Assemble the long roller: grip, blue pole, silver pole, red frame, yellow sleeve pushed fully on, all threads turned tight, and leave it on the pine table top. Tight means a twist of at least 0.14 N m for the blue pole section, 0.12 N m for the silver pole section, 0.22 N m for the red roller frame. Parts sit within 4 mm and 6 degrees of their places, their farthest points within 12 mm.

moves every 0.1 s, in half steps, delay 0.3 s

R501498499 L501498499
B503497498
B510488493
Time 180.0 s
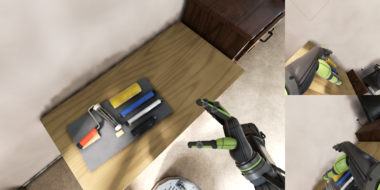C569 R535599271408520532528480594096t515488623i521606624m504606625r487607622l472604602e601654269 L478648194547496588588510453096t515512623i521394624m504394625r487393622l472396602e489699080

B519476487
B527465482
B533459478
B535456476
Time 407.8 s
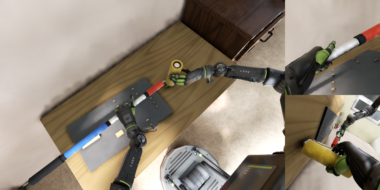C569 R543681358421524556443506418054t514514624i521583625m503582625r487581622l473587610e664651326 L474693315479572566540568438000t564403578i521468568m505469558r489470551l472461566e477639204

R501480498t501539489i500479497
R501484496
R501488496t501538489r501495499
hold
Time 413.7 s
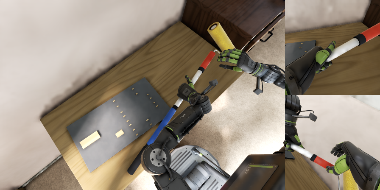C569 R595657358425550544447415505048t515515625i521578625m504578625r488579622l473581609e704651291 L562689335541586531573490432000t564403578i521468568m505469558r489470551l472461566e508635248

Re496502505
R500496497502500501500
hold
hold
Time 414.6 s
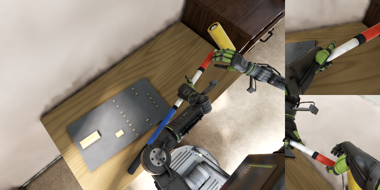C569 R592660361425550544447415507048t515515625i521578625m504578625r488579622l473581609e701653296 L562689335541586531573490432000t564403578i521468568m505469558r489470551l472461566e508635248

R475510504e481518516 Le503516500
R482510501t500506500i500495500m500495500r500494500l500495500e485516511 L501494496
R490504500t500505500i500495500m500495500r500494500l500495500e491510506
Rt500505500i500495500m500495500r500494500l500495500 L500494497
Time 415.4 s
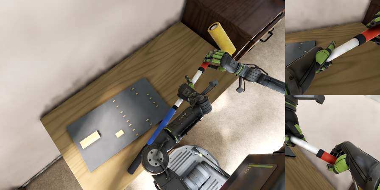C569 R583666364426550544447415508032t515523625i521570625m504570625r488569622l473572609e694659301 L562689335540586531573490432000t564403578i521468568m505469558r489470551l472461566e507640247

Rt502518495i500492498m500498499r500497499
Rt503533488i499484495m500494497r500495498
Rt505542481i499478492m501490495l500498500
Rt505540482m501490496r500494498
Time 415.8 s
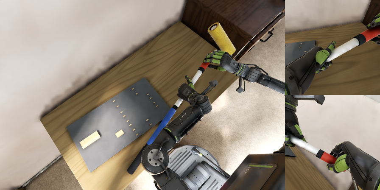C569 R583666364426550544447415507028t515524625i521568626m504566626r488565622l473565609e694659301 L562689335540586531573490432000t564403578i521468568m505469558r489470551l472461566e507640247

Rl500497499
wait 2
Rt504539482r501494498
L500498497501500498500i500500495m500498495r500499496l500500497
Li500496508m500497511r500499512l500496505
Li500478528m500483536r500487536l499486517
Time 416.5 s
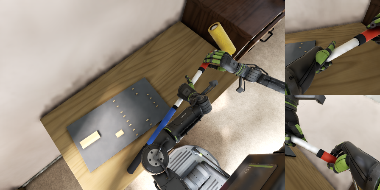C569 R583666364426550544447416507024t515527624i521567625m504566625r487565622l472565609e694659302 L562689335540586531572491432000t564403578i521468568m505469558r489470551l472461566e507640247

Li502456534m500456550r499462550l497475523
Li502457525m499446539r498455539l497478517
Li501474510m500466517r498465518l498487507
Li501489502m500487503l499492502
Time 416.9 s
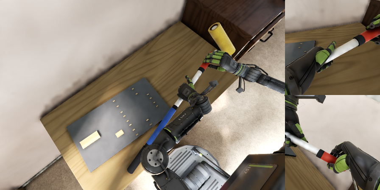C569 R583666364426550544447416507024t515527624i521566625m504566624r488565622l473564609e694659302 L562689335541586531572491431000t564404579i522457588m506462583r489465577l471453578e507640247

Lm500496500r499494501
Li500498500
Lm500498500
Lr500499500
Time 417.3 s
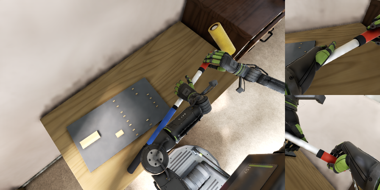C569 R583666364426550544447416507024t515526624i521566625m504566624r488565622l473564609e694659301 L562689335541586531572490432000t564404580i523421605m505419611r487424605l469433591e507640247

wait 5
L500498497
L492494501
L479486505
L471470499
L468454489
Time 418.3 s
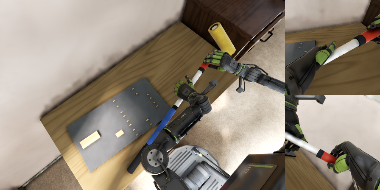C569 R583666364426550544447415507024t515526624i521566625m504565624r488565622l473564609e694659301 L562689335541586531572490432000t565404580i523419605m505416611r486421606l469431591e507640247

L468440479
L469430475
L472436474
L477448478
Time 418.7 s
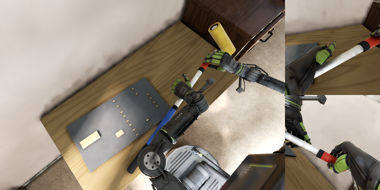C569 R583666364426550544447415507024t515526624i521566625m505566624r488565622l473564609e694659302 L556684335541586531572490432000t564404580i523419605m505416611r486421606l469431591e504637245

L488470486
hold
hold
hold
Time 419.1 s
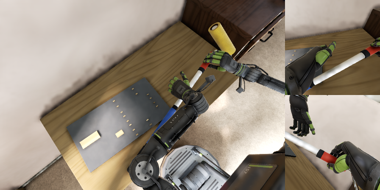C569 R583666364426550544447415507024t515526624i521566625m505566624r488565622l473564609e694659301 L550670330541586531572490432000t564404580i523419605m505416611r486421606l469431591e498631239

R504500495495502496500 L489490487
R510504493489506492500 L476480475e481482479
R513508489485508489500 L463470466e472478467
R514512491485508487500 L457464461
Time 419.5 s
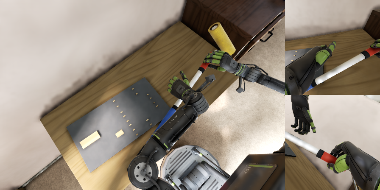C569 R583666364426550544447415507024t515526624i521566625m505566624r488565622l473564609e694659301 L550669330541586531572490432000t564404580i523419605m505416611r486421606l469431591e497631239

R516512492483508485500 L455464460
R515514493482510487500 L457466464499498502500
R515518493482510487500 L465472470
R518522493482508487500 L475480477
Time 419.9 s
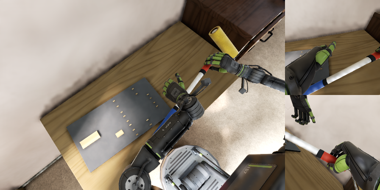C569 R586670363434562542440423519024t515526624i521566625m505566624r488565622l473564609e697655301 L541663323541585531572490432000t564404580i523419605m505416611r486421606l469431591e491627232

R518526493479508487500 L486488485
R515526493479508487500
R515526493481508489500
R515528493481506489500
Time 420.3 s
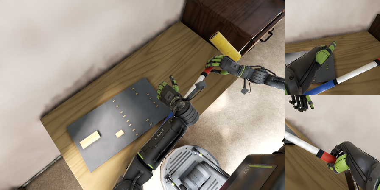C569 R590676362443574537434433534024t515526624i521566625m505566624r488565622l473564609e699648300 L534658317540586531573490432000t564404580i523419605m505416611r486421606l469431591e486625225

R515532493481506489500
R515538493481506489500e496502502
R515540493480506490500
R515542493479506492500
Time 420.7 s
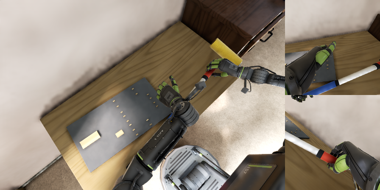C569 R594684360453584527430445546024t515526624i521566625m505566624r488565622l473564609e699642301 L535658317540586531573490432000t564404580i523419605m505416611r486421606l469431591e486625224

R513548492479506492500
R511544495482506494500e490496510
R508538496488504499500e490500510
R504528498494502501500e490496510
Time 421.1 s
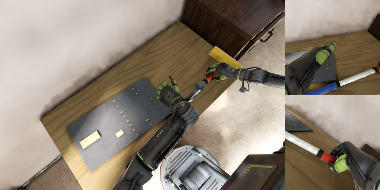C569 R597695359460590515429459557024t515526624i521566625m505566624r488565621l473564609e698641303 L535658317540586531573490432000t564404580i523419605m505416611r486421606l469431591e486625224

R501520498496500502500e490492510
R500510497
R500506497499500502500t504540482m500492498l501498500
R500504497499500502500
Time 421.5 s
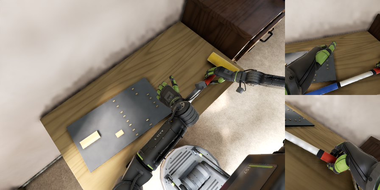C569 R599704359462592509429465561024t515526624i521566625m505566624r488565622l473564609e696640305 L535658317540586531573490432000t564404580i523419605m505416611r486421606l469431591e486625224

hold
R500496497
R500496497
hold
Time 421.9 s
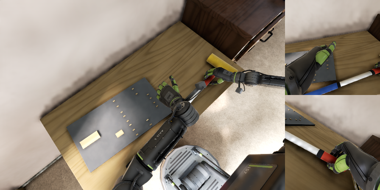C569 R599706359461592507429465561024t515526624i521566625m504566625r488565622l473564609e695639307 L534658317540586531573490432000t564404580i523419605m505416611r486421606l469431591e486625224

hold
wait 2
R497494498
hold
hold
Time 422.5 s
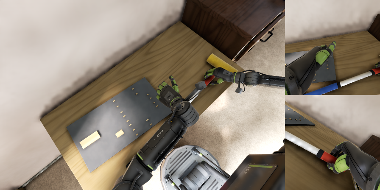C569 R599706359461592508429465561024t515527624i521566625m504566625r488565622l473564609e695639307 L534658317540586531573490432000t564404580i523419605m505416611r486421606l469431591e486625224

R500494497
hold
hold
Rt503539483i499480493r501495499l500498500
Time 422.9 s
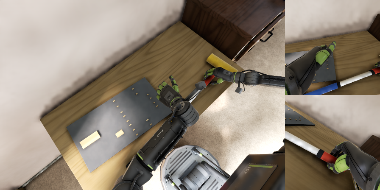C569 R599706359461592508429465561024t515526624i521566625m504566625r488565622l473564609e695638307 L535658317540586531573490432000t564404580i523419605m505416611r486421606l469431591e486625224

Rt501520494i500490497m500496498r500498499l500499500
Rt500499500i501500500m500501500r499500500l500501500
Rt500498500i500502500m500502500r500502500l500502500
Rt500497500i500504500m500504500r500505500l500504500
Rt500490499i500512500m500511500r500512500l500513500
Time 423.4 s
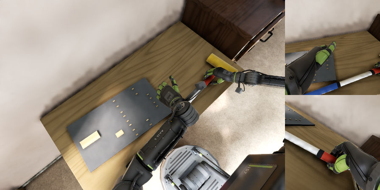C569 R599706359461592508429465561025t515526624i520567625m504566625r488565622l473564609e695638307 L534658317540586531573490432000t564404580i523419605m505416611r486421606l469431591e486625224

R500498497t501490499i500509500r500511500l500513500
Rt500494499i500505500m500506500
Rt500500501
Rt500502500
